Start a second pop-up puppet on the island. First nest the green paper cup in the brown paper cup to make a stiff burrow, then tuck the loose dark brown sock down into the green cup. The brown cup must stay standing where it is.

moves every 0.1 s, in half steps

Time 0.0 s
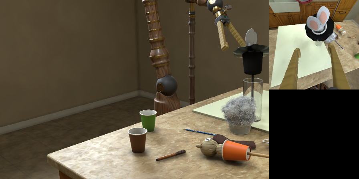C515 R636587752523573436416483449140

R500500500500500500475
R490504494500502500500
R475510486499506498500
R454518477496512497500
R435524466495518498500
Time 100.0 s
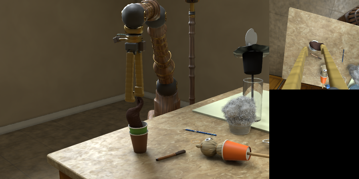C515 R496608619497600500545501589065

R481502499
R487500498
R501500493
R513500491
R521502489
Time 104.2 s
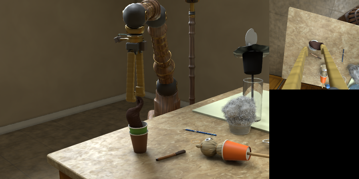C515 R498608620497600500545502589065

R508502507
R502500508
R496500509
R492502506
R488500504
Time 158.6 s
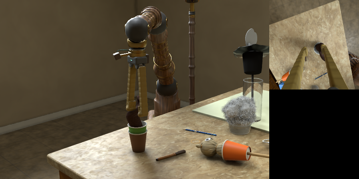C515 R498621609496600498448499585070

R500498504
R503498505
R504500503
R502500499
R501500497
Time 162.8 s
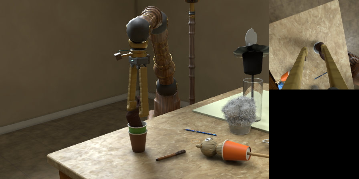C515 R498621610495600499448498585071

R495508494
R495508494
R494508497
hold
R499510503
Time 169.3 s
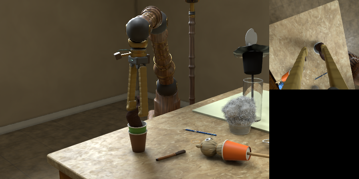C515 R498620610495600498448499586070

R500498500
R500508500
R500512500
R499514498
R499514498
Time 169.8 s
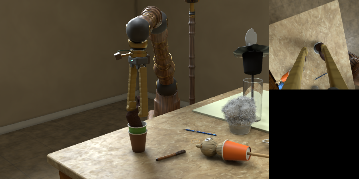C515 R498621610495600498448499586070

hold
hold
hold
R502508490
R501506484
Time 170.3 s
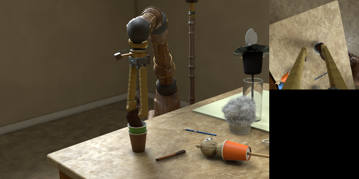C515 R498621609494600499449498586072

R503504485
R509506491
R512506501
R515506508
R515506510
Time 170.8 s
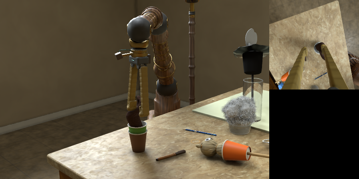C515 R499620609494600499448498585072

R513504511
R506502508
R501502502
R495502494
R490502489
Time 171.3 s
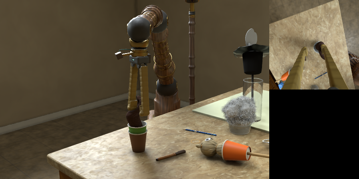C515 R499621610495600498448499585070

R485502488
R485502488
R488500495
R494500501
R499502507
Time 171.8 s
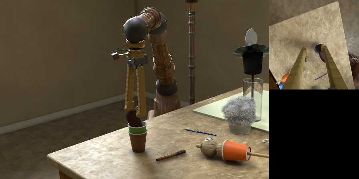C515 R496621609495600498448499586070

R503500514
R507500517
R507500514
R508502507
R506500499
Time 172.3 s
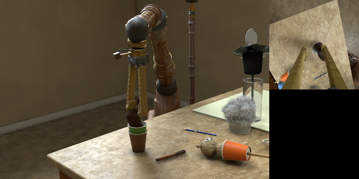C515 R497621612495600498448499586070

R504500491
R502500486
hold
R500502496
hold
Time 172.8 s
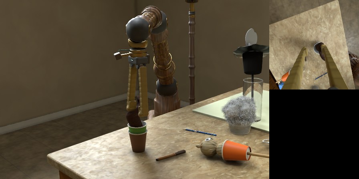C515 R498621609495600498448499586070

hold
hold
R501502493
R502502486
R504504487
R507506492
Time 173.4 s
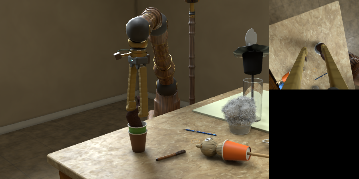C515 R498620608495600499448498585072

R512506501
R514506509
R515506512
R513504511
R506502508
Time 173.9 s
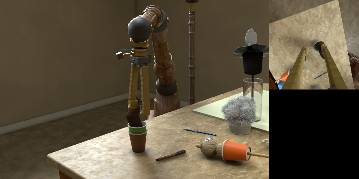C515 R500620611495600498448498585071

R501504502
R495504496
R488504490
R485504488
R485504488
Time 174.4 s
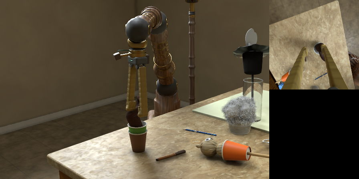C515 R497621609495600498448499585070

R489504492
R493504499
R497504508
R503504514
R506504515
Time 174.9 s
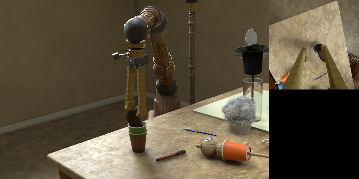C515 R496621610495600498448499586070

R507504514
R506504508
R507504501
R504504491
R503504485
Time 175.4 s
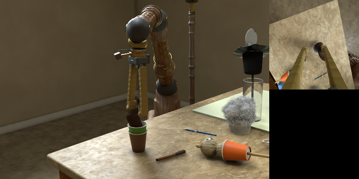C515 R498621610495600498448499586070

R501504488
hold
hold
hold
R500504496
R500502487
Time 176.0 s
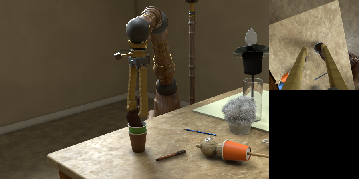C515 R498621609495600498448499586071

R502502486
R506504490
R510504497
R513504504
R515504510
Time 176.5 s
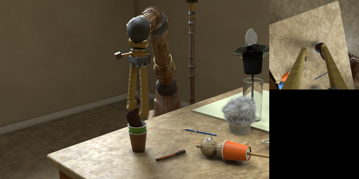C515 R499620609494600499448498585072

R514502513
R510502511
R503500505
R497502499
R492502493
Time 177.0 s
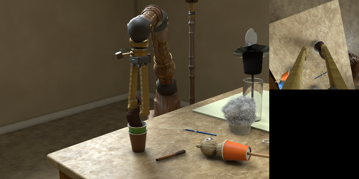C515 R499620610495600498448499585070

R487502489
R485502488
R486500491
R489500497
R496500505
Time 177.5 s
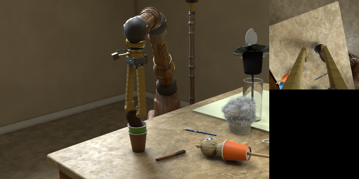C515 R496621608495600498448499586070

R502500512
R506500515
R508500516
R508500511
R507500505
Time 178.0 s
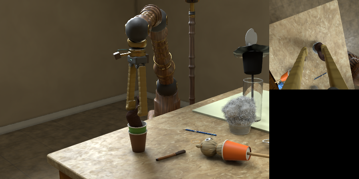C515 R497621612495600498448499586070

R504500495
R502502487
R500502487
hold
R501502497
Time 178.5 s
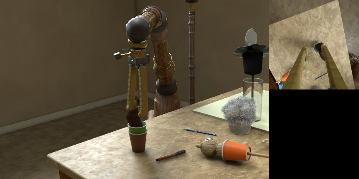C515 R498621610495600498448499586070

hold
hold
R500490500
R500484500
R500486500
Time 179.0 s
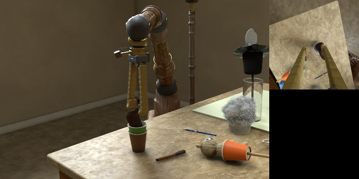C515 R498619609495600498448499586070

hold
hold
hold
R500484500
R500468500
R500456500
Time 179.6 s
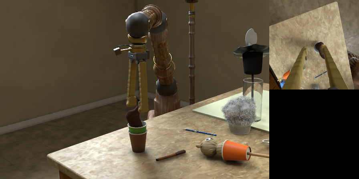C515 R498615609495600498448500586070

R502450504499498498500
R509454513
R520464526500500500500
R528482533
R530494536
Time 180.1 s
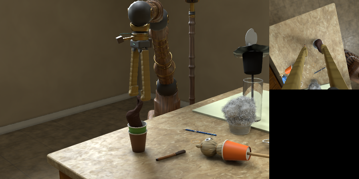C515 R501606613496600497448500585070

R525498530
R516500518
R507500510
hold
hold
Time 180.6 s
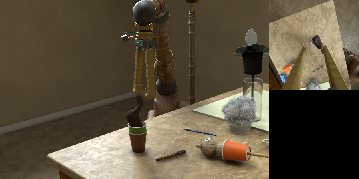C515 R505605619496600497448500585070

R500500500
hold
R500504500
R500508500
R501512502
R501510502
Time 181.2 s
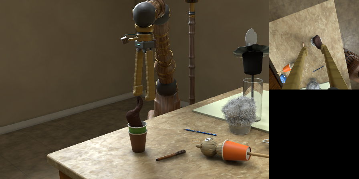C515 R505607619496600497448500585070

R501510502
R501510502
R501512502
R500500500
R499498498
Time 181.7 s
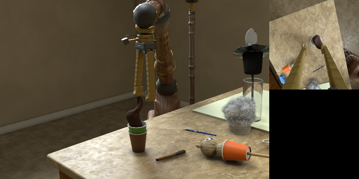C515 R506608619495600498448499585070

hold
hold
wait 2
R499500498
R500500496
R502500495
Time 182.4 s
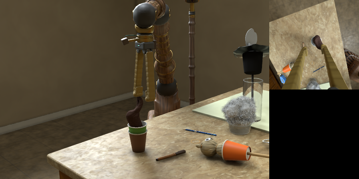C515 R506608619496600497448500585070

hold
R504500503
R504500507
R504500507
R501500506
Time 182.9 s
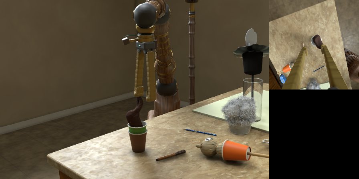C515 R506608619496600497448500585070

R497500504
R495502498
R493502495
R493500495
R494500497
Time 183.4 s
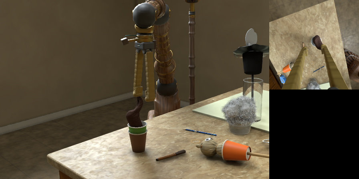C515 R505608619496600498448500585070

R497500499
R500500504
R502500508
R504500507
R505500504
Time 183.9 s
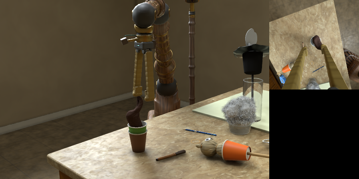C515 R505608620496600497448500585070

R504500500
R502500495
hold
R501500497
hold
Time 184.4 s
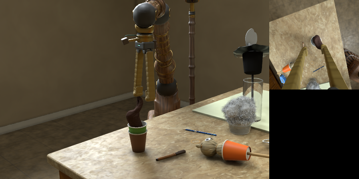C515 R506608619496600497448500585070

R500502500
hold
R499502498
R499504494
R502504495
hold
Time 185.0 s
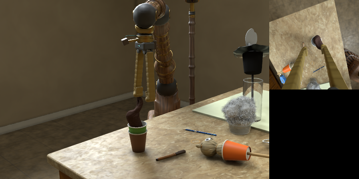C515 R506608618496600498448500585070

R503506501
R503506505
R502506508
R499506507
R496506502
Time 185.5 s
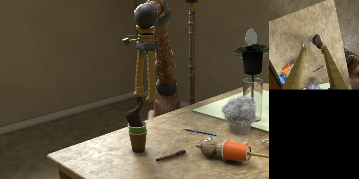C515 R507608619495600498448499585070

R493506499
R491506496
R491508496
R494506497
R495506498
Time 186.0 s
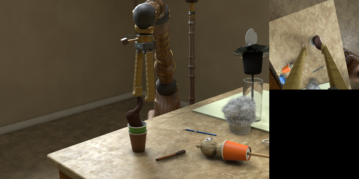C515 R505608619495600498448499585070

R498508501
R501508506
R503506505
R504506503
hold
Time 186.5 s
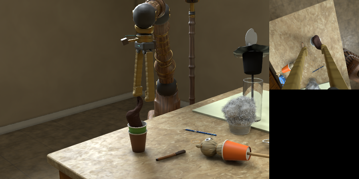C515 R505608620495600498448499585070

R502506495
R501506493
hold
hold
hold
R500494500
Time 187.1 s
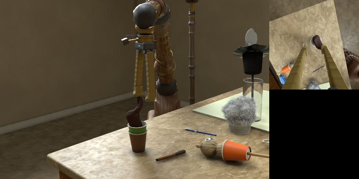C515 R506608619495600498448499585070

R499488498
hold
hold
hold
hold
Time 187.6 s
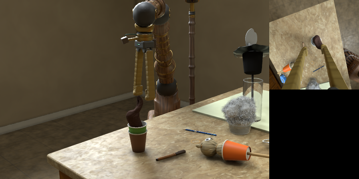C515 R505607619496600497448500585070

R509490486
R518486470
R521494450
R520506435
R518516427
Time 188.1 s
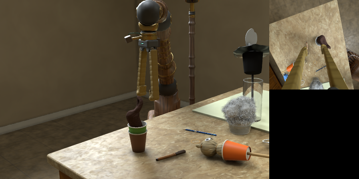C515 R510606609496600497448500585070

R517522425
R515536434
R510550445
R502566470
R497578495
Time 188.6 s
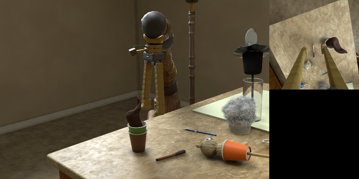C515 R513617594496600498448500585070

R495578507
R494576510
R496564509
R495552507
R497536506
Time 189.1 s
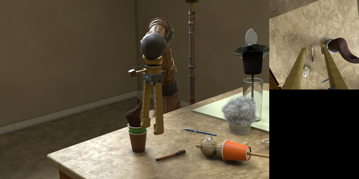C515 R512636596496600498448500585070

R497524506
R500512504
hold
R500500500
hold
hold
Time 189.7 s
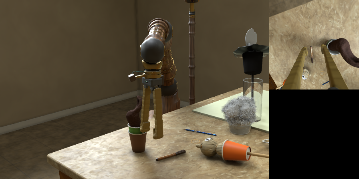C515 R511640597496600497448500585070

R497498504
R497498506
R496498509
R496500509
R496500509
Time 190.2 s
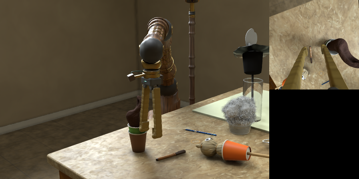C515 R510640598496600497448500585070

R496498509
R496498509
R495498507
R496500509
R494500510
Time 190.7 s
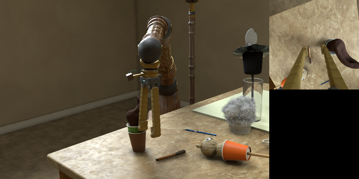C515 R509639600496600497448500585069

R492500511
R493502513
R493504513
R494502510
hold
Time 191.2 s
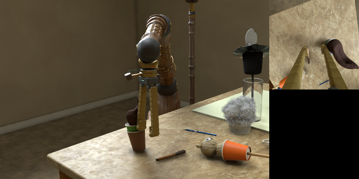C515 R508640602496600497447500585070

R499498503
hold
hold
hold
R501498497
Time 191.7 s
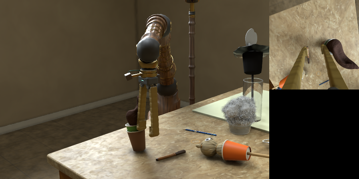C515 R508640603496600497447500585070

R503498492
R506498490
R505500493
R501500502
R494498510
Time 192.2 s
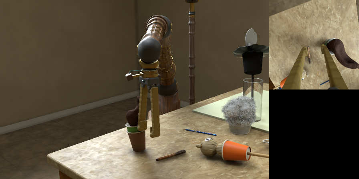C515 R509640601496600497448500585070

R492498511
R494500510
R499500503
R503500494
R506500490
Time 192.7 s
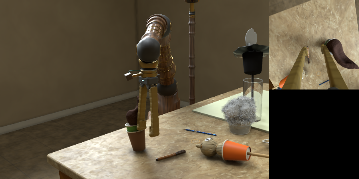C515 R508640602496600497448500585070

R504500491
R500500500
R496500509
R493498513
R494498510
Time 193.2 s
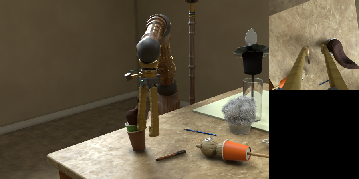C515 R508640603496600497448500585070

R497498504
R498498501
hold
hold
hold
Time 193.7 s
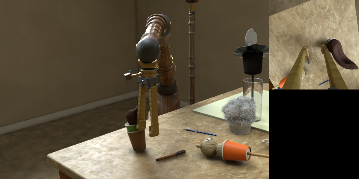C515 R508640603496600497448500585070

R503498496
R504498491
R506500490
R505500493
R501500502
